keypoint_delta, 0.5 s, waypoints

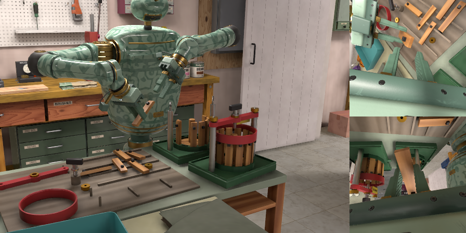R -120 351 1305, 44 79 43, -77 8 63, 24. L -52 280 1368, -48 75 -45, 45 66 61, 32. Base. Camera 570, 0 26 96, 100 -1 0

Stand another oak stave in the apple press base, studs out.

R487487491490493523530485496 L486496494492489482489482494 B500500500
